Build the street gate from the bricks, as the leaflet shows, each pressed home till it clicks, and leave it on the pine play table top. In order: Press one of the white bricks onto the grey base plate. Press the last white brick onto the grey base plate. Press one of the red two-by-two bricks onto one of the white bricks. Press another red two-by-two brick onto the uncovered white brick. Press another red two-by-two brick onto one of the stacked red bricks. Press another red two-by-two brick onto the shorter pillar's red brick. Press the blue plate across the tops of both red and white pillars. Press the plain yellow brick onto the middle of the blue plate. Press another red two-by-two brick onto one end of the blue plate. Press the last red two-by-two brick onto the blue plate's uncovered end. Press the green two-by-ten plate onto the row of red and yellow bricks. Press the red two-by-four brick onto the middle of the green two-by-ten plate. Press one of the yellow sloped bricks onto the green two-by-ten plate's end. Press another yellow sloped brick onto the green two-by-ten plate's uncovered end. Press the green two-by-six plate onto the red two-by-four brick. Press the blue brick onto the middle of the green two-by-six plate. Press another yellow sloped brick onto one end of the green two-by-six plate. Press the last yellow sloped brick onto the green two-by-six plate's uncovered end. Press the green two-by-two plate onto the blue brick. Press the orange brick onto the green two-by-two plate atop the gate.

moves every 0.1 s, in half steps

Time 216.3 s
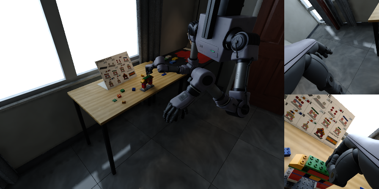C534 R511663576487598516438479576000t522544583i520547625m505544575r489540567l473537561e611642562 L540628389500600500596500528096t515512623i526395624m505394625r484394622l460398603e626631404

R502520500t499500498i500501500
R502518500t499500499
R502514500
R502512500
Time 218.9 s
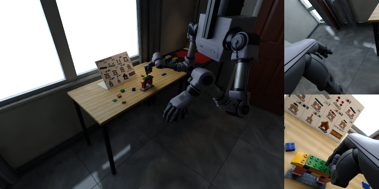C534 R511662576499600501437499578000t521544581i520546624m505544575r489540566l473537559e604641571 L540628389500600500596500528096t515512623i526395624m505394625r484394622l460398603e626631404

Ri500501500
hold
R500500500498500500500
hold
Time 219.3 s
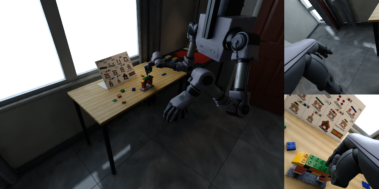C534 R511662576500600500437500578000t521544581i520545624m505544575r489540566l473537559e603641572 L540628389500600500596500528096t515512623i526395624m505394625r484394622l460398603e626631404

hold
hold
Rt500501507i501510504m500500504
Rt498493528i502527506m500504522
Rt496470543i504547504m500526543
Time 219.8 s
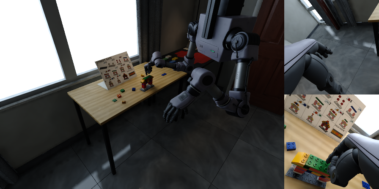C534 R511662576500600500437500578000t520542598i522562628m505544588r489540566l473537559e603641572 L540628389500600500596500528096t515512623i526395624m505394625r484394622l460398603e626631404

Rt495451535i504545499m500552544
Rt496451516i503535495m500556528
Rt498470501m500540508
Rt499487498m500518500
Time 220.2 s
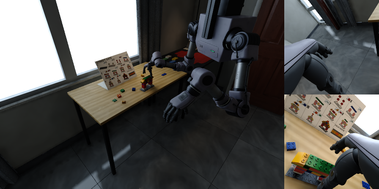C534 R511662576500600500437500578096t515491624i526602626m505603626r489540566l473537559e603641572 L540628389500600500596500528096t515512623i526395624m505394625r484394622l460398603e626631404

hold
Rt500498499
R500498500t500501500i500499500m500498500
R496484499500502500500t500504501i500496500m500494500
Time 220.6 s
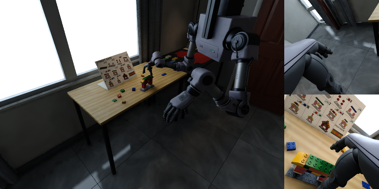C534 R511661576500600500437500578096t515489623i525601626m505605625r489540566l473537559e603641572 L540628389500600500596500528096t515512623i526395624m505394625r484394622l460398603e626631404

R485470500500506500500t500508501i499493500m500491500
R451470496500516500500t500510501i499493499m500489500
R416478492500528500500t500511500m500489500
R390502488500536500500t500511500i500495499m500489500
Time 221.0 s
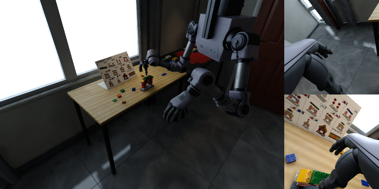C534 R498656574500600499450500587076t515501624i525592626m505592625r489540566l473537559e589641567 L540628389500600500596500528096t515512623i526395624m505394625r484394622l460398603e626632404

R383530486502542500500t500511500i499493500m500489500
R398558478502548500500t500506500i500496500m500495500
R420578470500552500500t500505500i500496500m500496500
R457590468500550502500t500503500i500496500m500498500
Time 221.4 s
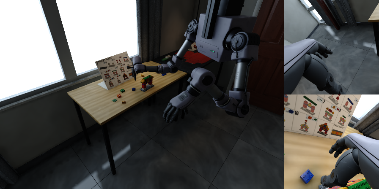C534 R478669569501600499484501599061t515510624i524586626m505584625r489540566l473537559e565634552 L540628389500600500596500528096t515512623i526395624m505394625r484394622l460398603e626632404

R486592468502544501500t499500500i500501500m500499500
R498586474502536501500t500510500i500496500m500495500r500500499
R496570483500524502500t500501500i500499500m500499500r500499500
R496548491499512502500t501505500i500497500m500497500r500499500
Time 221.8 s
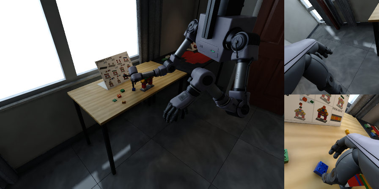C534 R477686564500600500507500600052t515515624i524583626m505581625r489540566l473537559e557629545 L540628389500600500596500528096t515512623i526395624m505394625r484394622l460398603e626632404

R497530497498504500500t500496500m500502500r500500501
hold
R500504500500500500500
hold
hold
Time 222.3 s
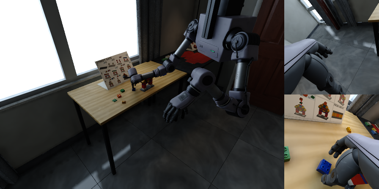C534 R477689564500600500508500600056t515512624i524583626m505582625r489540567l473537559e556629544 L540628389500600500596500528096t515512623i526395624m505394625r484394622l460398603e626631404

R500514500t500502500i500499500m500498500
R498528500t500504500i500495500m500496500
R500530500t501511499m500495499r500500499
R500522500t500501500i500499500m500499500
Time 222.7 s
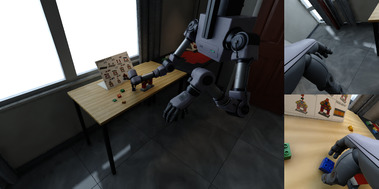C534 R477693564500600500508500600048t515516624i523579626m505579625r489540566l473537559e554628544 L540628389500600500596500528096t515512623i526395624m505394625r484394622l460398603e626631404

R502514500t500502500i500498500m500497500
Rt500502501i500495500m500495501
Rt500507500i499491500m500491500
Rt500510500i499489500m500489500
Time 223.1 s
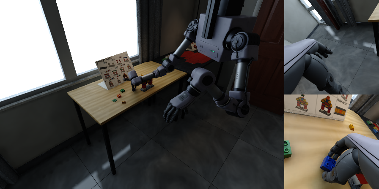C534 R477695564500600500508500600039t515520625i523574626m505574625r489540566l473537559e554628543 L540628389500600500596500528096t515512623i526395624m505394625r484394622l460398603e626631404

Rt500511500i499489500m500489500
Rt500511500i499489500m500489500
Rt500507498i500495498m500496498
Rt502525491i499488495m500490494r500500498l500501498
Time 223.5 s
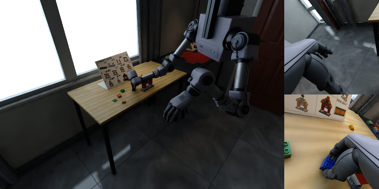C534 R477695564500600500508500600027t515524626i522566627m505566627r489540566l473537559e554628543 L540628389500600500596500528096t515512623i526395624m505394625r484394622l460398603e626631404

Rt505541481i498481492m500483490r500500497l500500497
Rt506545478i498478492m500480490
Ri498476491m500478490r500500497l500500498
R498498500r500500497l500500498
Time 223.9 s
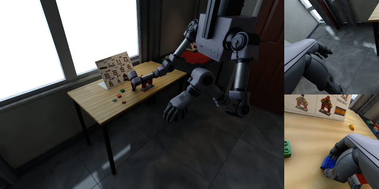C534 R477695564500600500508500600025t515527624i522567625m505567625r489540563l473537556e554628543 L540628389500600500596500528096t515512623i526395624m505394625r484394622l460398603e626631404

R497486503500498500500l500500498
R496472507500494500500r500500497l500500498
R499454521500480500500
R508438531500466500500r500501497l500501498
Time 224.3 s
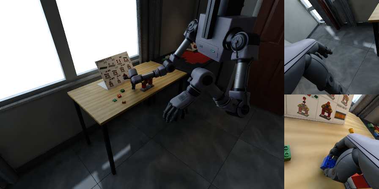C534 R476689566500600500501500600025t514527624i522567625m505567625r489540559l473538554e557630546 L540628389500600500596500528096t515512623i526395624m505394625r484394622l460398603e626631404

R526424537500458500500
R540416535500454500500
R551416531500452500500r500501499l500501499
R558422525500452500500
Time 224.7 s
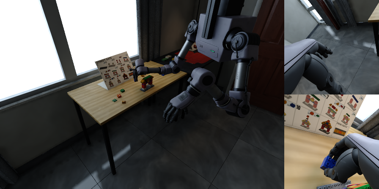C534 R484672573500600500468500595025t514527624i522567625m505567625r488541557l473539552e573637557 L540628389500600500596500528096t515512623i526395624m505394625r484394622l460398603e626631404

R562438517502458500500
R566454510500464500500r500501499l500501499
R567468504500466498500
R564476500500466498500
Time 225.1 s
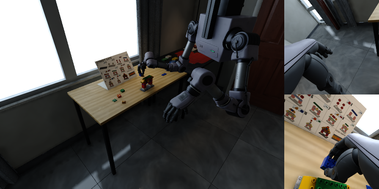C534 R498661576500600500442500581025t514527624i522567625m505567625r488542556l472540551e589640569 L540628389500600500596500528096t515512623i526395624m505394625r484394622l460398603e626631404

R556486494500470500500
R549496492500474500500
R537502493500482498500
R524504496498492499500
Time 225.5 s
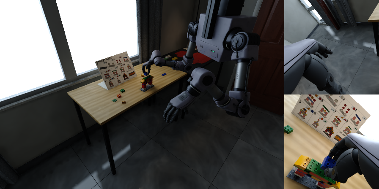C534 R509659575500600501427500569025t514527624i522567625m505567625r488543556l472540551e601640575 L540628389500600500596500528096t515512623i526395624m505394625r484394622l460398603e626631404

R512502499498496500500
hold
hold
hold
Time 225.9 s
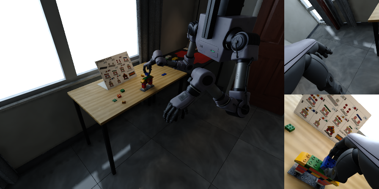C534 R510659575500600500426500567025t514527624i522567625m505567625r488543556l472540551e604639576 L540628389500600500596500528096t515512623i526395624m505394625r484394622l460398603e626631404

R498504499500500498500
R498508500500498498500
R500510500
R500512500
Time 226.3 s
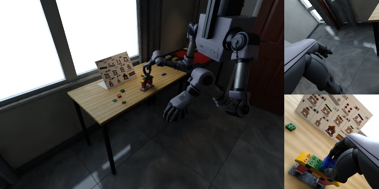C534 R510661575501600500426501567025t514527624i522567625m505567625r488543556l472540551e604639576 L540628389500600500596500528096t515512623i526395624m505394625r484394622l460398603e626631404

R500512500t508543479
R500508500
R500506500
R500506500
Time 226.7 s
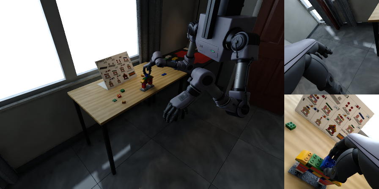C534 R510663575501600500426501567025t516527624i522567625m505566625r488543556l472540551e604639576 L540628389500600500596500528096t515512623i526395624m505394625r484394622l460398603e626631404

R500506500
R500506500
R500506500
R500508500
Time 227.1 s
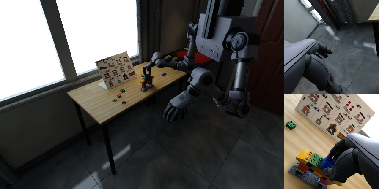C534 R510664575501600500426501567025t516527624i522567625m505566625r488543556l472540551e605640576 L540628389500600500596500528096t515512623i526395624m505394625r484394622l460398603e626631404

R502510500
R504514499
R506518500t505543478
R506520500
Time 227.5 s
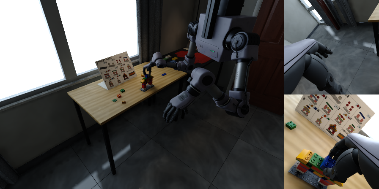C534 R510664575500600500426500567025t516527624i522567625m505566625r488543556l472540551e606639576 L540628389500600500596500528096t515512623i526395624m505394625r484394622l460398603e626631404

R506522500
R508524500
hold
hold
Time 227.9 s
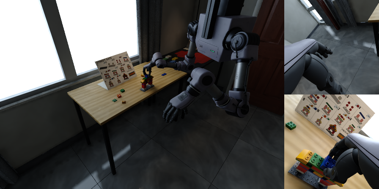C534 R510664575499600500426500567025t516526624i522566625m505565624r488543556l472540551e606639576 L540628389500600500596500528096t515512623i526395624m505394625r484394622l460398603e626631404

R504510499
R502500500
R500496500
R500494500
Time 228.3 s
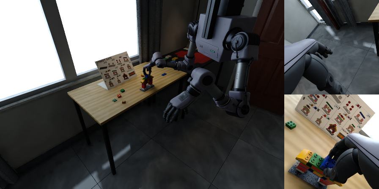C534 R510664575501600500426501567025t516526624i522566625m505566625r488543556l472540551e605640576 L540628389500600500596500528096t515512623i526395624m505394625r484394622l460398603e626632404

R500492500
R500492500
hold
hold
hold
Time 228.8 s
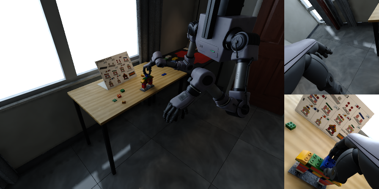C534 R510663575501600500426501567025t516526624i522566625m505566625r488543556l472540551e605639576 L540628389500600500596500528096t515512623i526395624m505394625r484394622l460398603e626631404

R500500500500496500500
R500500502500492502500
R500502502
R500504502
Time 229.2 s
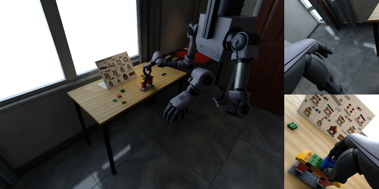C534 R510663575500600500423500564025t516526624i522566625m505566625r488543556l472540551e606639578 L540628389500600500596500528096t515512623i526395624m505394625r484394622l460398603e626631404

R500506500
hold
R502504500
R500504500
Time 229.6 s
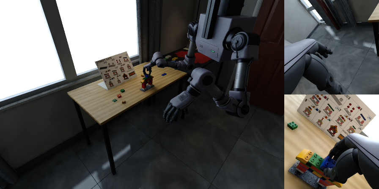C534 R510664575500600500423500564025t516526624i522566625m505566625r488543556l472540551e606639578 L540628389500600500596500528096t515512623i526395624m505394625r484394622l460398603e626631404

R500506500
R500506500
R502508500
R504512499
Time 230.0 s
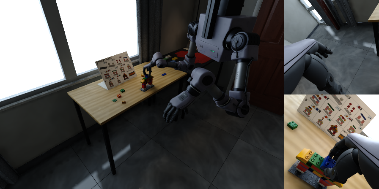C534 R510664575499600500423500564025t516526624i522566625m505566625r488543556l472540551e606639577 L540628389500600500596500528096t515512623i526395624m505394625r484394622l460398603e626631404

R504516501
R506518500
R506518500
R506518500
hold
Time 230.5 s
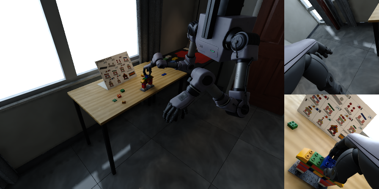C534 R510665575499600500423499564025t516526624i522566625m505566624r488543556l472540551e608639577 L540628389500600500596500528096t515512623i526395624m505394625r484394622l460398603e626631404

hold
R504508499
R500500500t503534487i498482494m500484493
R500498500t501512497i499493498m500494498
Rt500499500i500501500m500499500
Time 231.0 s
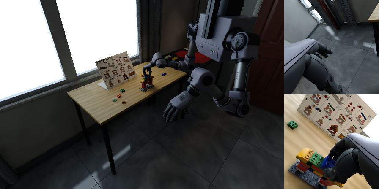C534 R510665575500600500423500564026t516526624i522567625m505566625r488543556l472540551e607639577 L540628389500600500596500528096t515512623i526395624m505394625r484394622l460398603e626632404

Rm500501500
Ri500501500
Rt500501500i500501500m500501500
Rt500498500i500503500m500503500
Rt500494500i501507500m500507500r500499503l500499502
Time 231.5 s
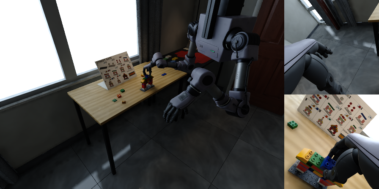C534 R510665575500600500423500564031t516523624i522569625m505568625r488543556l472540551e607639577 L540628389500600500596500528096t515512623i526395624m505394625r484394622l460398603e626631404

Rt500491500i501508500m500510500r500498506l501498505
Rt499495500i500505500m500506500r500497507l501498506
Rr500499506l500499505
Rr500500504l500500504
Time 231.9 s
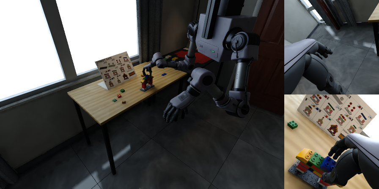C534 R510665575500600500423500564045t515516624i523576625m505577625r489540563l473538557e607639577 L540628389500600500596500528096t515512623i526395624m505394625r484394622l460398603e626631404

R500498500t500499500i500501500m500501500r500500503
R500484500t500496500i500505500m500505500
R499466502t500495500i501506500m500506500
R495440520500504500500m500504500
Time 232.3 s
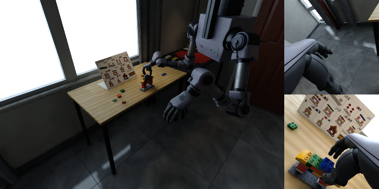C534 R510661575500600500423500564052t515513624i524580625m505581625r489540566l473538559e605639578 L540628389500600500596500528096t515512623i526395624m505394625r484394622l460398603e626631404

R492428543500506500500
R486450578500512500500
R483488605500516500500
R482520618500518498500
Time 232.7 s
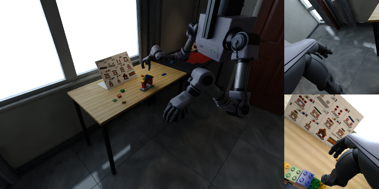C534 R508652590499600500429500570056t515511624i524582625m505582625r489540566l473538559e598624607 L540628389500600500596500528096t515512623i526395624m505394625r484394622l460398603e626631404

R480538616500518498500
R480552610500518500500
R482562608500516502500
R483570603500516502500
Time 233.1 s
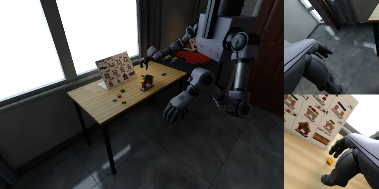C534 R503663615500600500439500579056t515511624i524582625m505582625r489540566l473538559e595603626 L540628389500600500596500528096t515512623i526395624m505394625r484394622l460398603e626631404

R485574597500516500500
R487578588502514500500
R487574573502510501500
R491570554502508501500
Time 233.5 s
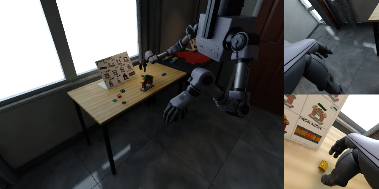C534 R500679635501600499447501585056t515511624i524582625m505582625r489540566l473538559e593611619 L540628389500600500596500528096t515512623i526395624m505394625r484394622l460398603e626631404

R494558534502506501500
R496544517
R498530507
R500518500
